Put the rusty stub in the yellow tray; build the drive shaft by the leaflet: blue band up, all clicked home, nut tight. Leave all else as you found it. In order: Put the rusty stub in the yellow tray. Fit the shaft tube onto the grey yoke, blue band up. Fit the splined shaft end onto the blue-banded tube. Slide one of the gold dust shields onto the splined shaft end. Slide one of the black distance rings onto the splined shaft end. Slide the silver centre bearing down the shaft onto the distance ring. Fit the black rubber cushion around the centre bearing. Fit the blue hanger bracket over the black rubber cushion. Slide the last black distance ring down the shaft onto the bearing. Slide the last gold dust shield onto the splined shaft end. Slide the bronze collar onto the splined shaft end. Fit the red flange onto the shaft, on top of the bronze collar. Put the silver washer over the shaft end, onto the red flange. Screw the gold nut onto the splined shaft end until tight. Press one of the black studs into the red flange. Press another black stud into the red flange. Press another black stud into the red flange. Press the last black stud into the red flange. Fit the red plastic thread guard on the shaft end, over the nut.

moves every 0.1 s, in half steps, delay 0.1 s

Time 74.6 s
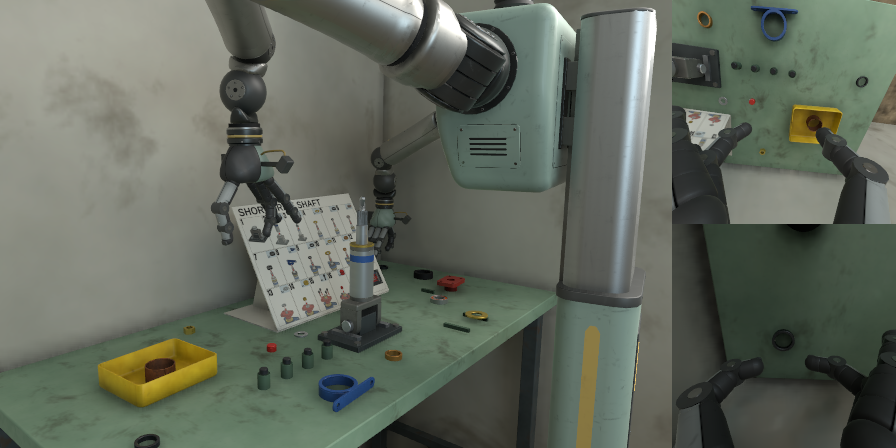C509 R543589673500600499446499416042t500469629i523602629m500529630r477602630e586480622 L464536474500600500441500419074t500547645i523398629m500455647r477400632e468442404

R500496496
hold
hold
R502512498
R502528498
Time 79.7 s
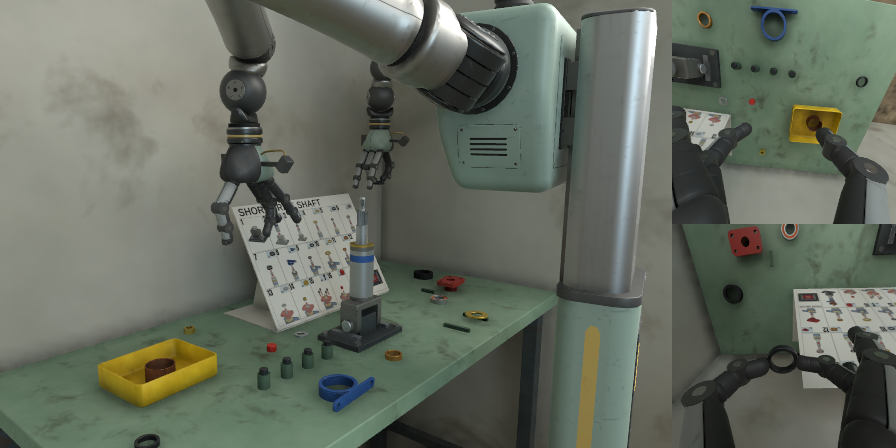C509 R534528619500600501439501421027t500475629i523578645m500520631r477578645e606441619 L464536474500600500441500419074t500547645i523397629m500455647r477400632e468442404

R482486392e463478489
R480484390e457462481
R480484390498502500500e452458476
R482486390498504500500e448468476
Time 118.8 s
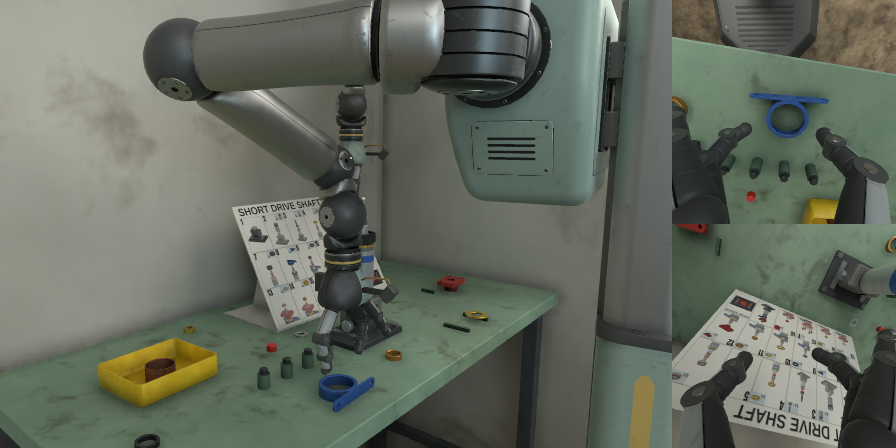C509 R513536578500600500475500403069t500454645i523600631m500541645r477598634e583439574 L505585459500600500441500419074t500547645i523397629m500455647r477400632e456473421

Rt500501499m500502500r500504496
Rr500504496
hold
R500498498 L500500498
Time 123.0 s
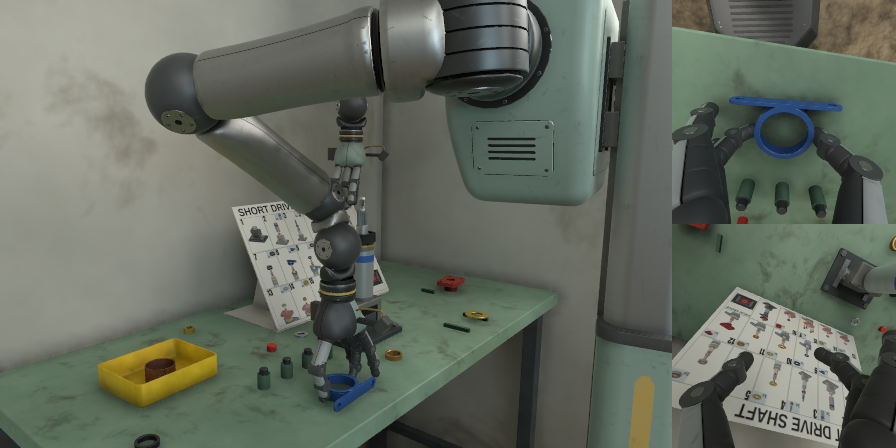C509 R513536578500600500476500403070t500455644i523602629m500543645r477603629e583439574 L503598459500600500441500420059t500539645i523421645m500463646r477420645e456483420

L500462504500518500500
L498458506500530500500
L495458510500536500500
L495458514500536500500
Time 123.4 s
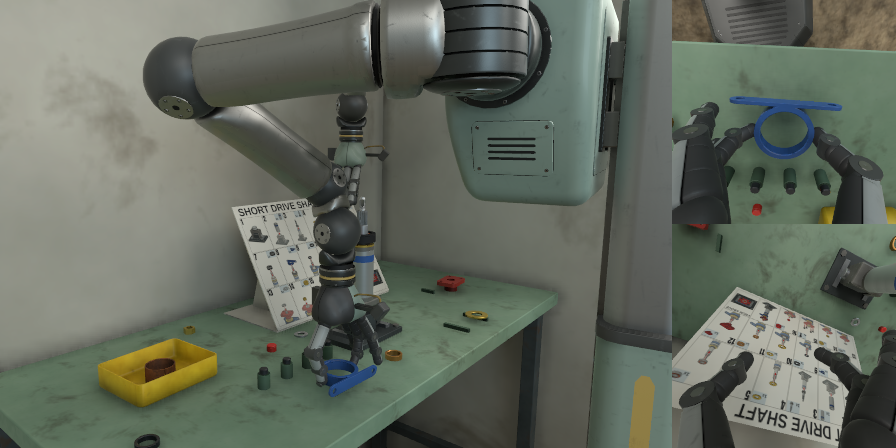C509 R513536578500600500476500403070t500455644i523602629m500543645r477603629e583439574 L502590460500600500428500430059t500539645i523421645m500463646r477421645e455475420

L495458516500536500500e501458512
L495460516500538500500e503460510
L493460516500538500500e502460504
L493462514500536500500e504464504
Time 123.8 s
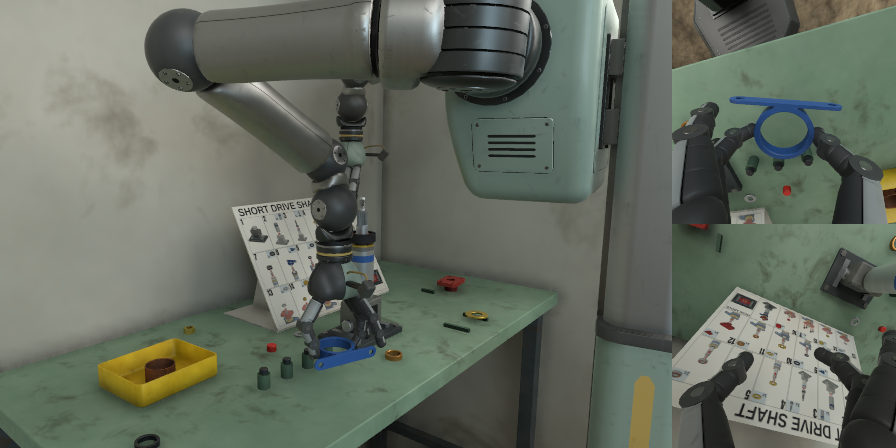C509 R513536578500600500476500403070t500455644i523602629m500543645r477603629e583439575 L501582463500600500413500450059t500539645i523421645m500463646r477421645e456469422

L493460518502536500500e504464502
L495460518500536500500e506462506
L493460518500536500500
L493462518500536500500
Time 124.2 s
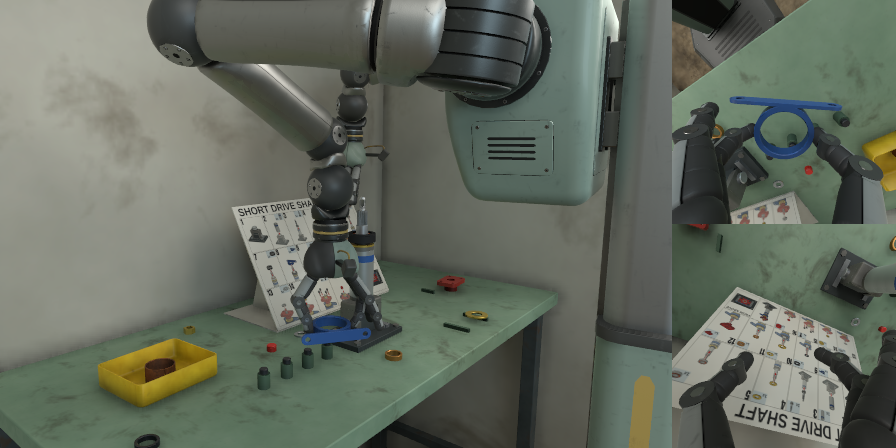C509 R513536578500600500476500403070t500455644i523602629m500543645r477603629e583439574 L500574467500600500403500476059t500539645i523421645m500463646r477421645e457461423

L493462518500534500500
L495462516500534500500
L495460518500536500500
L493460518500536500500
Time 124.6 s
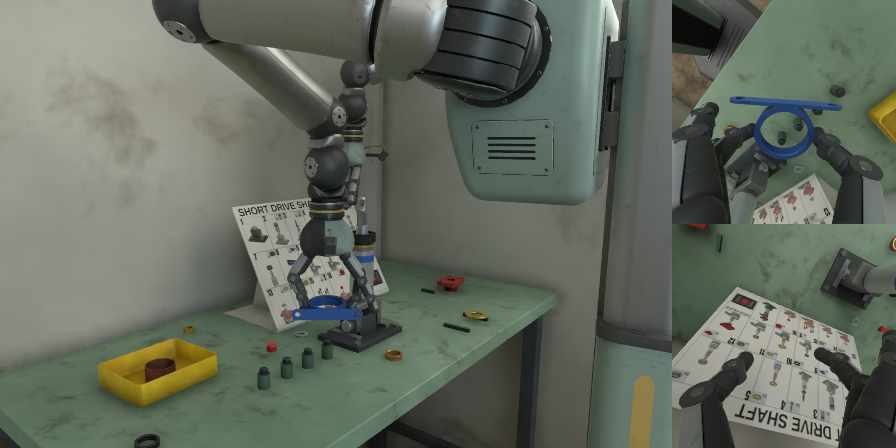C509 R513536578500600500476500403070t500455644i523602629m500543645r477603629e583439575 L498566471500600500400500503059t500539645i523421645m500463646r477421645e458453424

L493460518500536500500e510462501
L493460518502536500500
L495462518500536500500
L495462518500536500500
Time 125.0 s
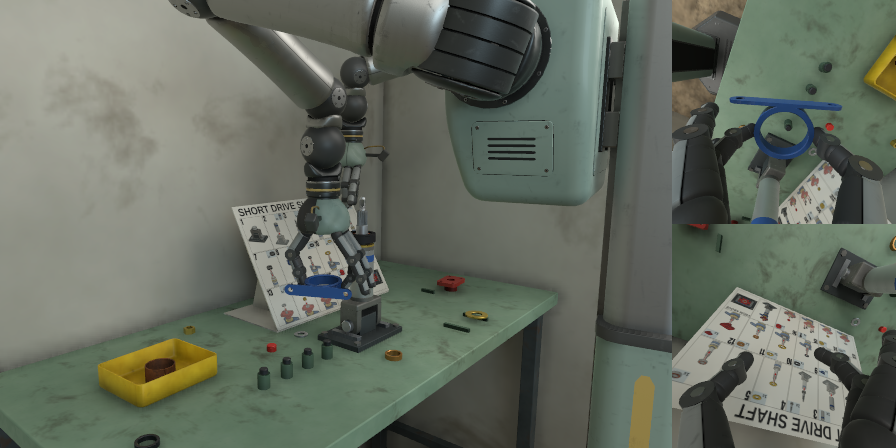C509 R513536578500600500476500403070t500455644i523602629m500543645r477603629e583439574 L496557476500600500405500530059t500539645i523421645m500463646r477421645e461446424

L493460518500536500500
L493460518500536500500
L493460518500536500500
L493460518500536500500
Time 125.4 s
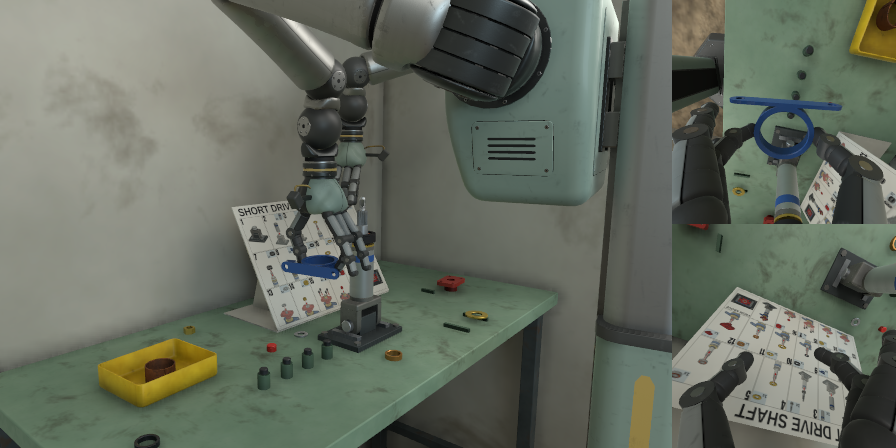C509 R513536578500600500476500403070t500455644i523602629m500543645r477603629e583439574 L495548481500600500419500558059t500539645i523421645m500463646r477421645e464438424

L493462516500536500500e514470501
L493462516502536500500e516468501
L493460518502536500500
L495460518500536500500
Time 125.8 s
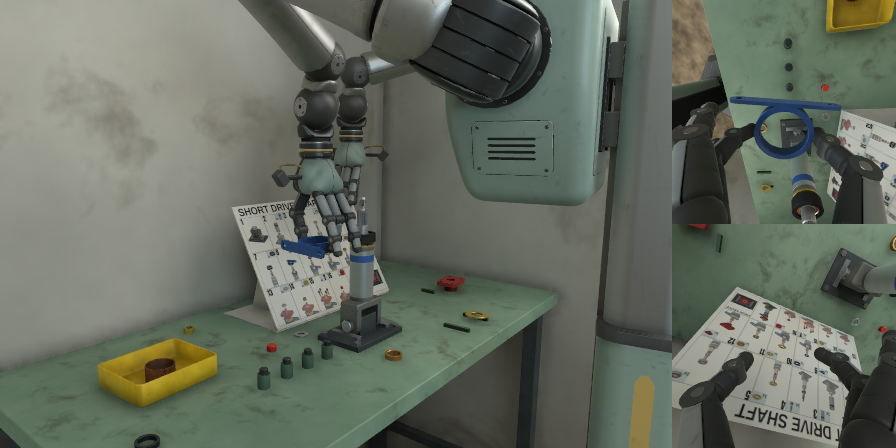C509 R513536578500600500476500403070t500455644i523602629m500543645r477603629e583439575 L493540485500600500438500578059t500539645i523421645m500463646r477421645e467431424

L495462518500536500500
L493460518500536500500
L493460518500536500500
L495460516500536500500
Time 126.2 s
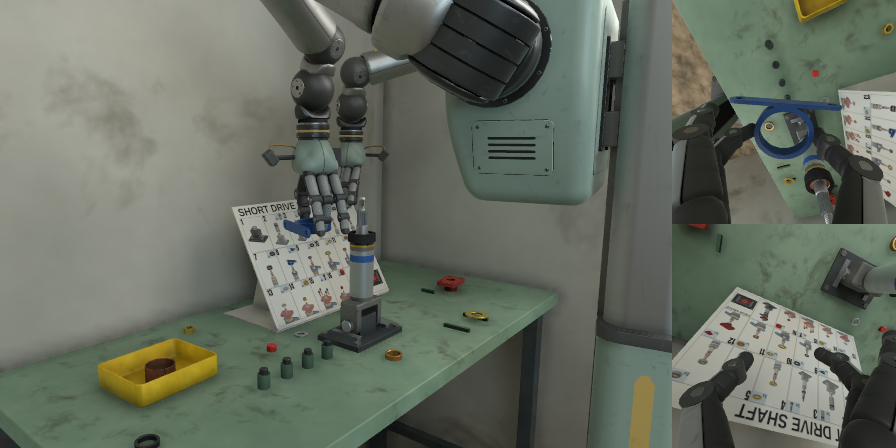C509 R513536578500600500476500403070t500455644i523602629m500543645r477603629e583439575 L492533489500600500458500591059t500539645i523421645m500463646r477421645e469427425

L495460516500536500500
L493460518500536500500
L493460518502536500500
L493462516502534500500e522476504
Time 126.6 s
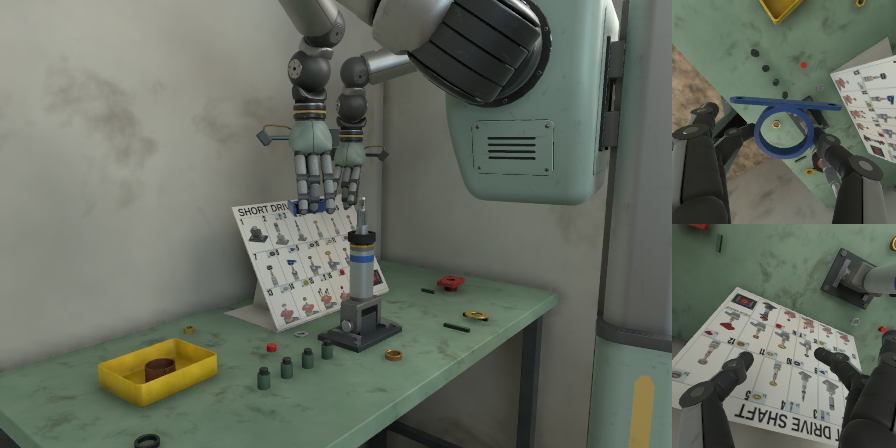C509 R513536578500600500476500403070t500455644i523602629m500543645r477603629e583439575 L490523494500600500489500599059t500539645i523421645m500463646r477421645e474421425

L495466514500532500500e523478508
L495472512500526500500e518484507
L498484504500514500500e508492505
Le504498504
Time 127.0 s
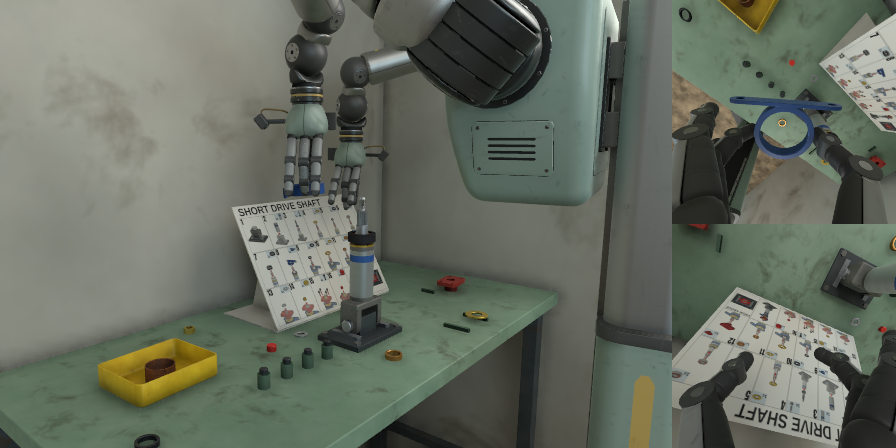C509 R513536578500600500476500403070t500455644i523602629m500543645r477603629e583439574 L489517497500600500509500600059t500539645i523421645m500463646r477421645e478417426

L500498496
hold
hold
hold
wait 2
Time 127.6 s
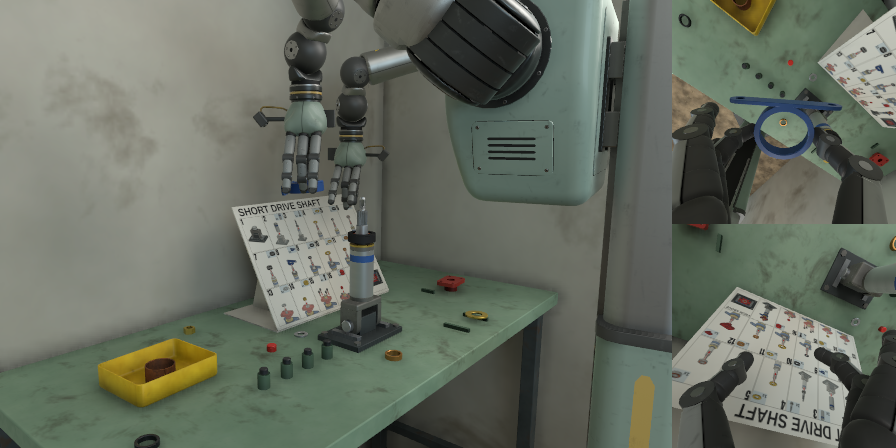C509 R513536578500600500476500403070t500455644i523602629m500543645r477603629e583439574 L489517497500600500511500599059t500539645i523421645m500463646r477421645e478417426

hold
B500501497
B500503486
L502498496 B500506470
B500508456
B501511444
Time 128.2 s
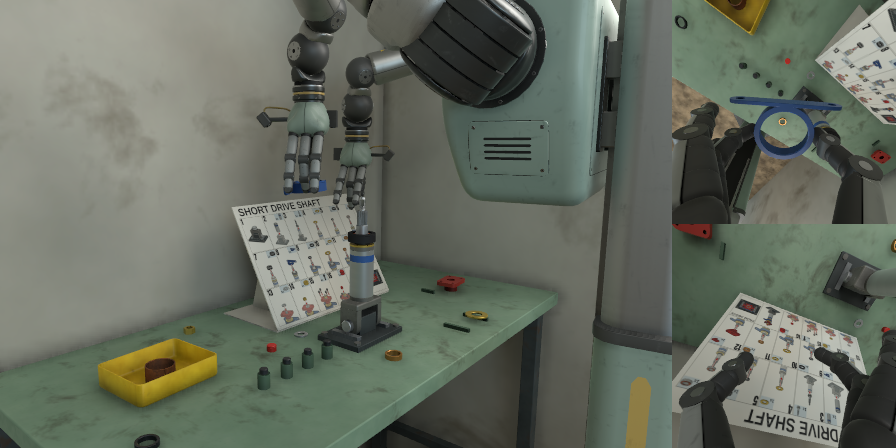C509 R518536580500600500472500404070t500455644i523602629m500543645r477603629e589439573 L491517500500600500515500599059t500539645i523421645m500463646r477421645e477417430

B501512435
B501513430
B501513430
B501513432
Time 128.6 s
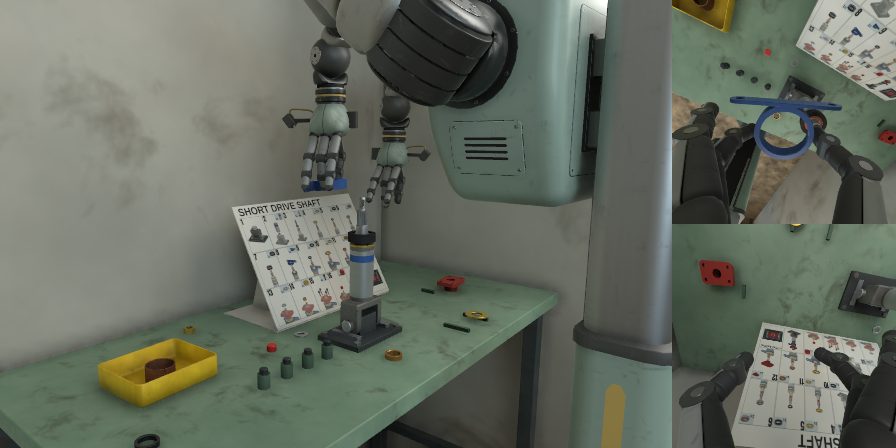C509 R543536586500600500454500411070t500455644i523602629m500543645r477603629e611439566 L502517513500600500533500594059t500539645i523421645m500463646r477421645e475417446

B500512440
B500510450
B500507464
B500504479
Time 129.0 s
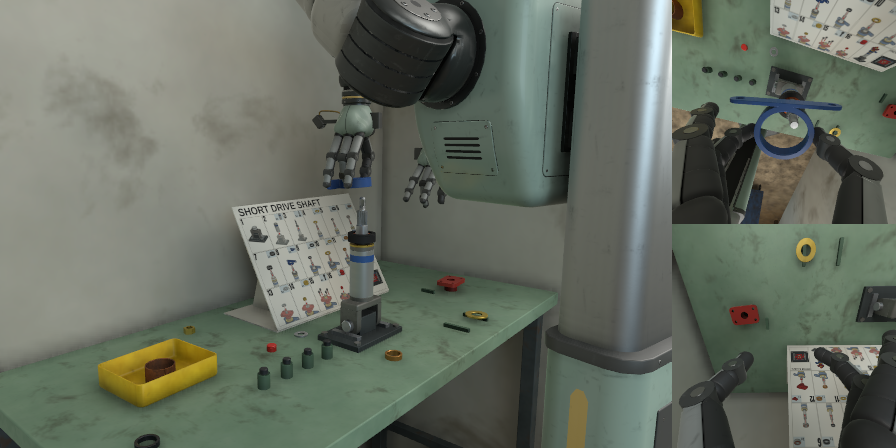C509 R569536586500600500439500421070t500455644i523602629m500543645r477603629e632439555 L514517522500600500550500587059t500539645i523421645m500463646r477421645e476417462

hold
hold
L498498496
hold
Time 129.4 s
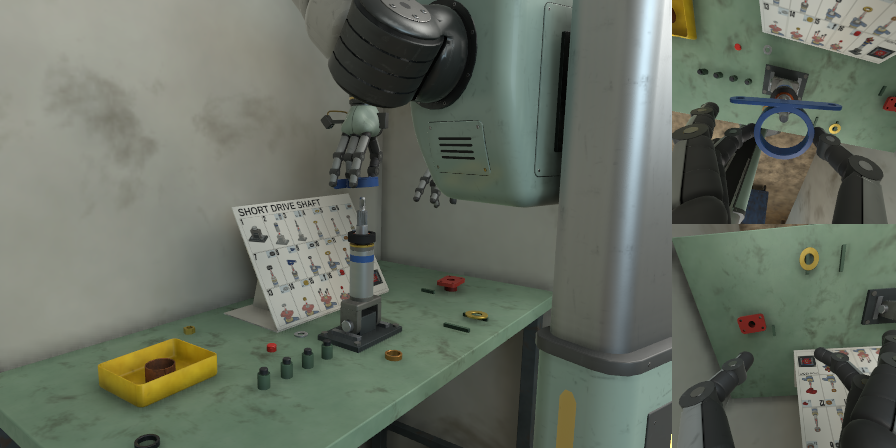C509 R574536586500600500436500423070t500455644i523602629m500543645r477603629e636439552 L517517524500600500553500585059t500539645i523421645m500463646r477421645e476417465

hold
hold
hold
L502510496507500509500
L502526494513500517500
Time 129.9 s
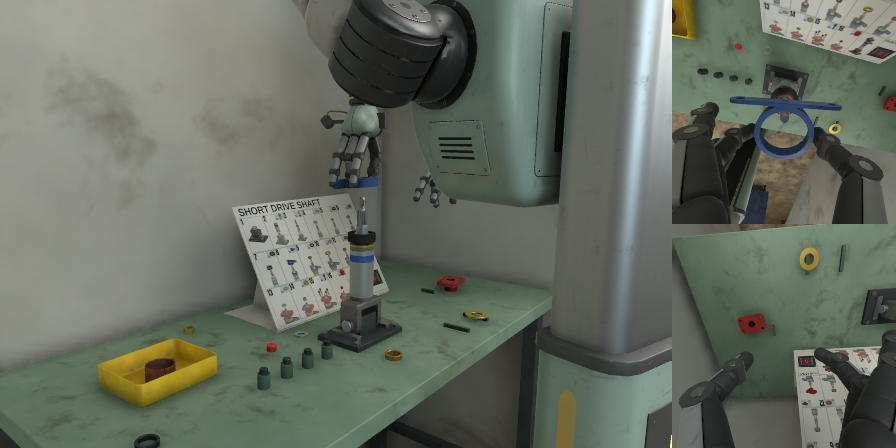C509 R574536586500600500436500423070t500455644i523602629m500543645r477603629e636439552 L517517524500600500553500585059t500539645i523421645m500463646r477421645e476417465

L505544492509500513500
L502556494
L498566496
L498566498
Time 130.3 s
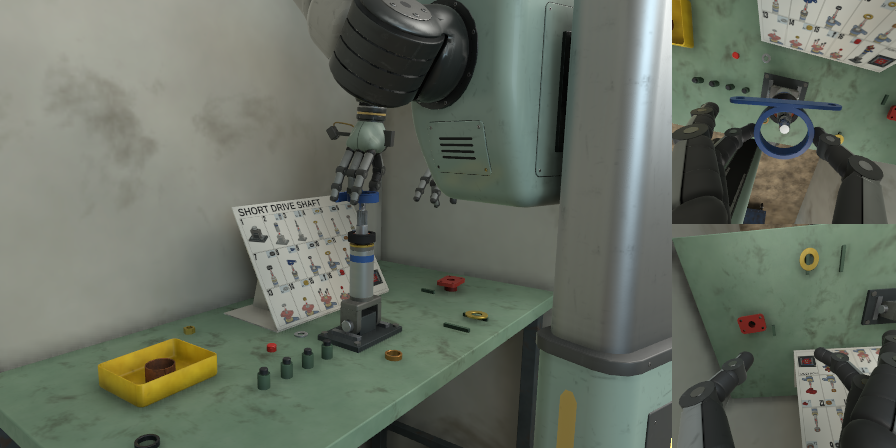C509 R574536586500600500436500423070t500455644i523602629m500543645r477603629e635439552 L517528523492600505553500585059t500539645i523421645m500463646r477421645e478422470

L498556498
L500536496
L502518496
hold
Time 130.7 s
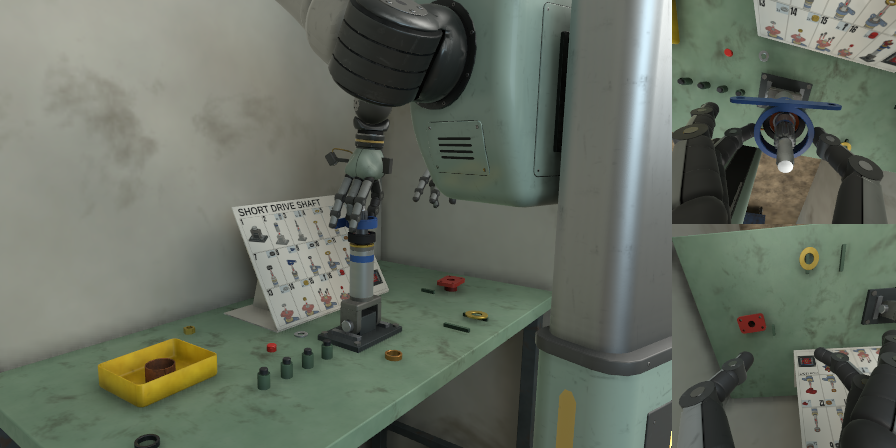C509 R574536586500600500436500423070t500455644i523602629m500543645r477603629e635439552 L517539524492600505553500585059t500539645i523421645m500463646r477421645e477427474

hold
L498496496
L498498496
L498502498
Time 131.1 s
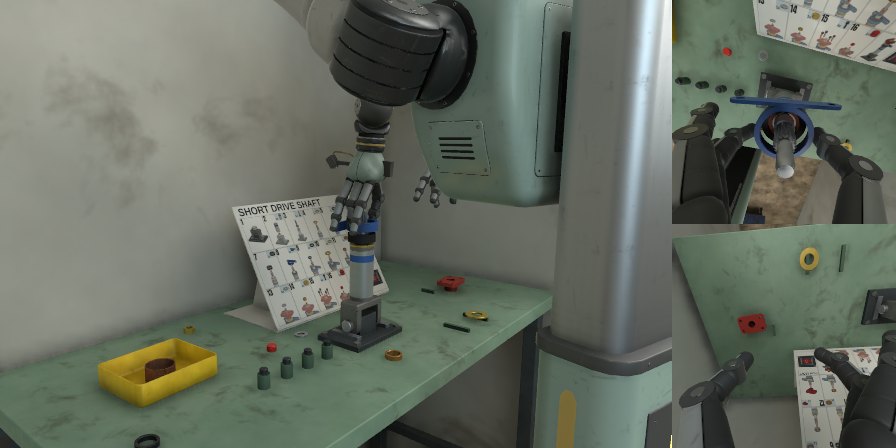C509 R574536586500600500436500423070t500455644i523602629m500543645r477603629e636439552 L517539523492600506553500585059t500539645i523421645m500463646r477421645e477427474

L500506498500502502500
L500506498
L500504498
hold
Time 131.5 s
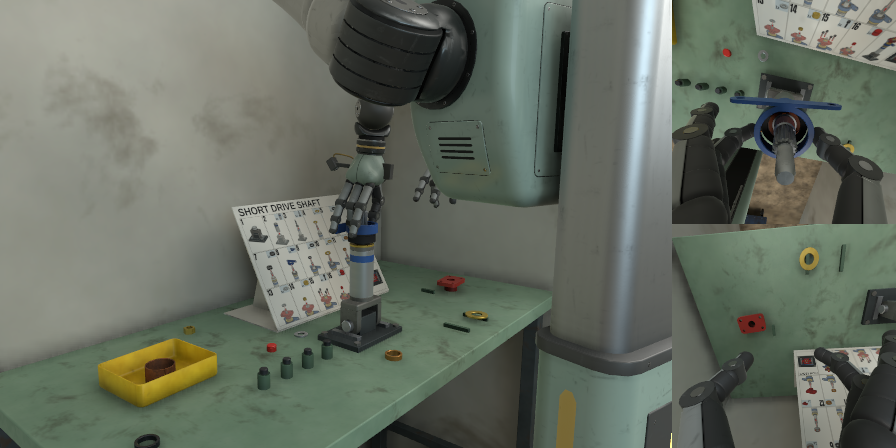C509 R574536586500600500436500423070t500455644i523602629m500543645r477603629e635439552 L517541524491599505554500584059t500539645i523421645m500463646r477421645e478428475

L498502496
L498506496
L500510496e504506506
L500512496e506506506
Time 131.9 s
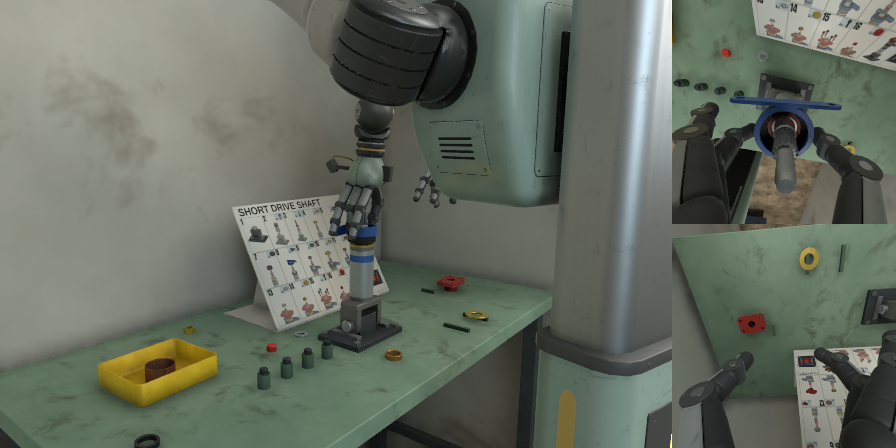C509 R574536586500600500436500423070t500455644i523602629m500543645r477603629e635439552 L517542524491599505554500584059t500539645i523421645m500463646r477421645e478429476

L500512496e504508506
L500508496e502508506
Le500504504
hold
